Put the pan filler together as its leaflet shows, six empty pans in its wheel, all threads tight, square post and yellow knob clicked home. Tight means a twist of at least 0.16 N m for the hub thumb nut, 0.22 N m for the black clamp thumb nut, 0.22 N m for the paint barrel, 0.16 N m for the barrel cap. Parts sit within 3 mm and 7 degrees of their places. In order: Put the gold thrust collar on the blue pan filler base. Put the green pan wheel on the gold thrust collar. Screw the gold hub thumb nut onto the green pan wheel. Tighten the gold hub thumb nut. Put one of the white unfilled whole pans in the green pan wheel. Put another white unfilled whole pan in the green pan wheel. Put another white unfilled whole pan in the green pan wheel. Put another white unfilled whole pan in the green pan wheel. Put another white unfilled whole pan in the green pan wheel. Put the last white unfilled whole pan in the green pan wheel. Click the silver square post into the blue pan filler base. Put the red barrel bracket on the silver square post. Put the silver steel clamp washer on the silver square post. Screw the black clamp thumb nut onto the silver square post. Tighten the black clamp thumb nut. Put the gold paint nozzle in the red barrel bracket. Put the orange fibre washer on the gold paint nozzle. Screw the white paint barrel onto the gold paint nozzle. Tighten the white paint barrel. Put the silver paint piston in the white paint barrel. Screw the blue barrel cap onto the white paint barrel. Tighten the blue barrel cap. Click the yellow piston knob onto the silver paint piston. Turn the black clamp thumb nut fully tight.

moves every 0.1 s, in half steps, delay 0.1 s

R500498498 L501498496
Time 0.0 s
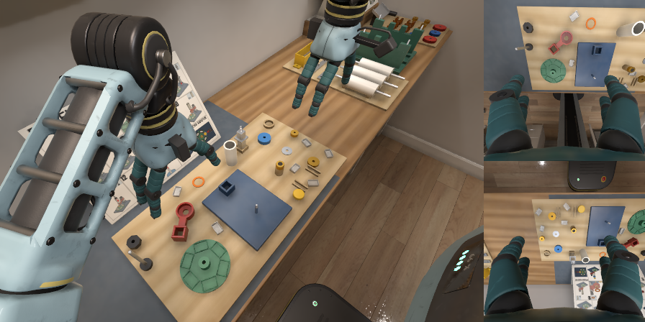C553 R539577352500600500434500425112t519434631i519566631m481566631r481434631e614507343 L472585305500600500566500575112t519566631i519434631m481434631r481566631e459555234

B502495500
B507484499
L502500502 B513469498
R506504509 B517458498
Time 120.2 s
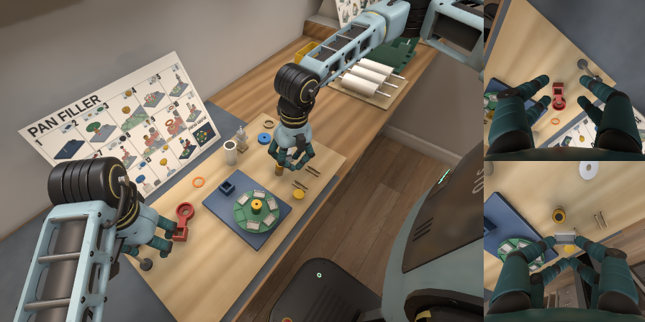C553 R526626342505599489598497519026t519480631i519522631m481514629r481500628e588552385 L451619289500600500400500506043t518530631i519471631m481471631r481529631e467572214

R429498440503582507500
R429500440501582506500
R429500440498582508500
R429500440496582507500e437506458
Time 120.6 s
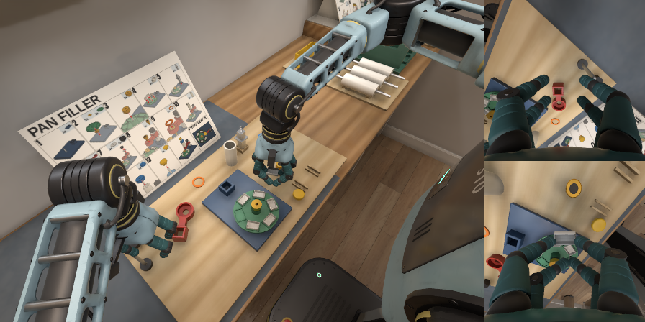C553 R513625331497600491595500470026t519480631i519522631m481514629r481500628e576553379 L451619289500600500400500506043t518530631i519471631m481471631r481529631e467572214

R429498440496580507500e438502454
R429498440494580507500
R430502442494580509500
R441518449492578509500
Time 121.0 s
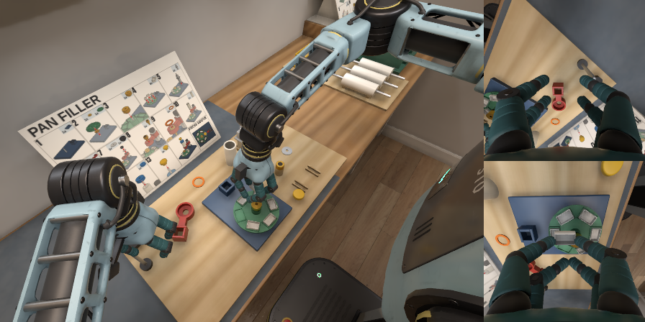C553 R500626321490599493570502428026t519480631i519522631m481514629r481500628e564554371 L451619289500600500400500506043t518530631i519471631m481471631r481529631e467572214

R453538460492572509500
R472554476494548507500
R488558489497524505500
R500544500
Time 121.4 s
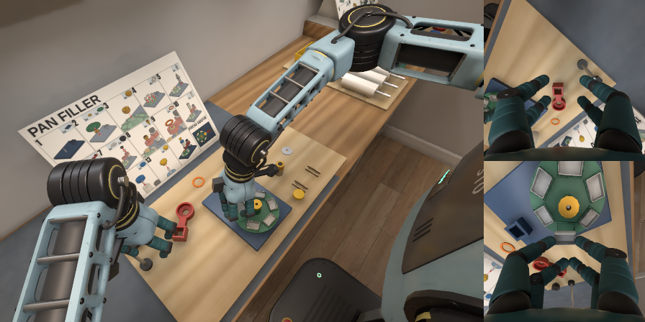C553 R490631313483598494534500406026t519480631i519522631m481514629r481500628e557559364 L451619289500600500400500506043t518530631i519471631m481471631r481529631e467572214

hold
hold
hold
hold
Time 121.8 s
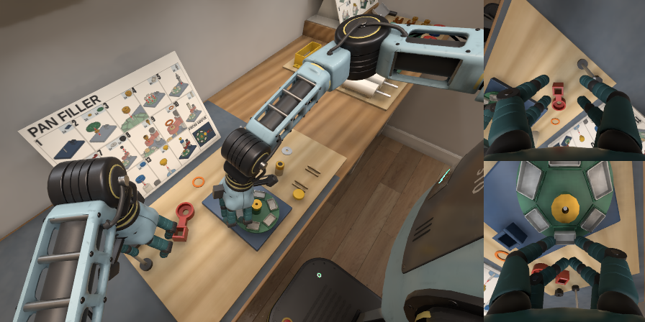C553 R490637313482598494531500405026t519480631i519522631m481514629r481500628e557562363 L451619289500600500400500506043t518530631i519471631m481471631r481529631e467572214

hold
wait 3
R504500501501498513500
R506500499505496524500
R508500500506496530500
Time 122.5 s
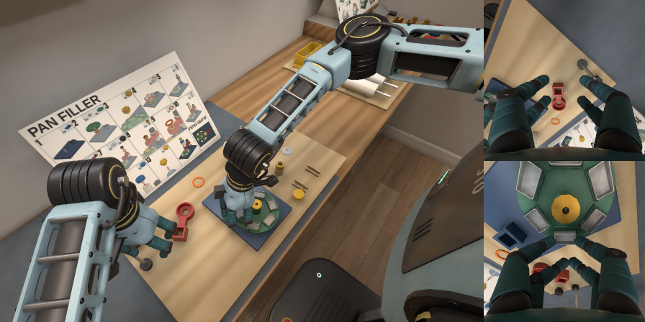C553 R490637313478598495532502405026t519480631i519522631m481514629r481500628e557561364 L451619289501600500400501506043t518530631i519471631m481471631r481529631e467572214

R509498498506498528500
R508500500504500519500
R505502497
R504504499
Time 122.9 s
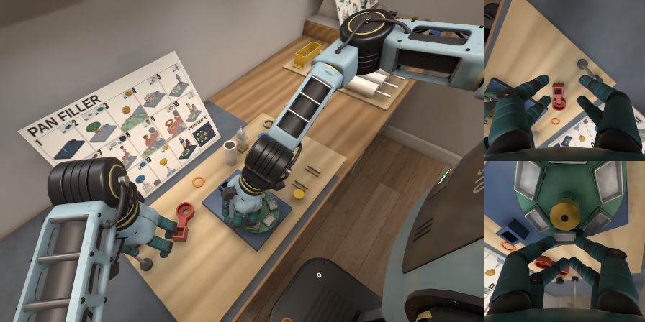C553 R490637313464593498532510406026t519480631i519522631m481514629r481500628e560561367 L451619289500600500400500506043t518530631i519471631m481471631r481529631e467572214

R506504499498500498500
R504504501498500489500
R500506500496500479500
R496508501496500472500
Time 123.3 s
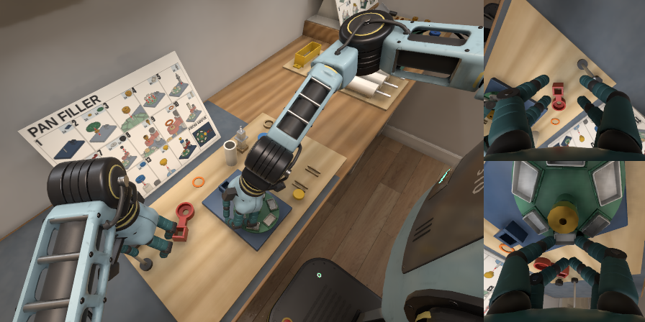C553 R491638313467594497532509406026t519480631i519522631m481514629r481500628e560561367 L451619289500600500400500506043t518530631i519471631m481471631r481529631e467572214

R494510501494500472500t500503499i500493498
R498506500496500481500t500501500i500498500m500499500
R500500500t500499500i500501500m500501500r500499500
Rt500497500i500503500m500503500r500496500
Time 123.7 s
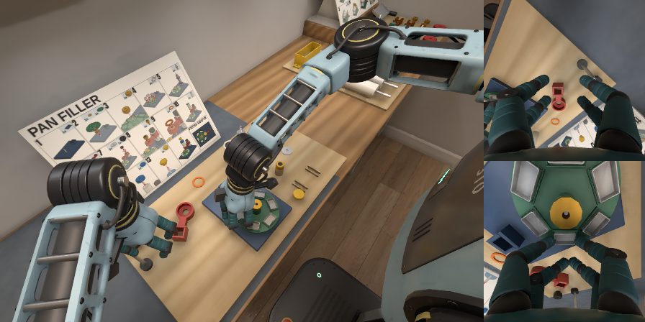C553 R490639313482598494533501406027t519480631i519523631m481514629r481500628e557563363 L451619289500600500400500506043t518530631i519471631m481471631r481529631e467572214

Rt500495500i500505500m500506500r500494500
R502496500t500492500i500508500m500509501r500479502
R502492498t500497500i500504500m500508501r500479503
Ri500499500m500506501r500482502
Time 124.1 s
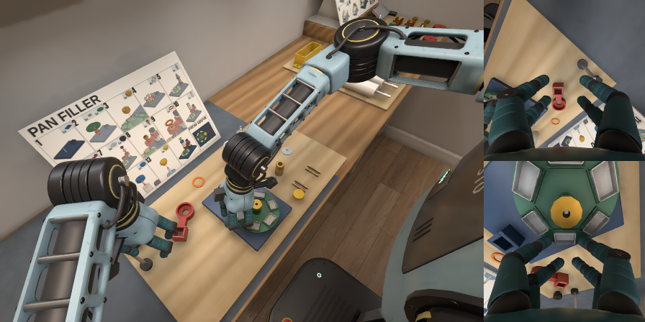C553 R490639313482598495533501406040t519473631i519529631m481521630r481488629e557563363 L451619289500600500400500506043t518530631i519471631m481471631r481529631e467572214

Rm500504501r500490501
R504498501
hold
hold
Rm500501500
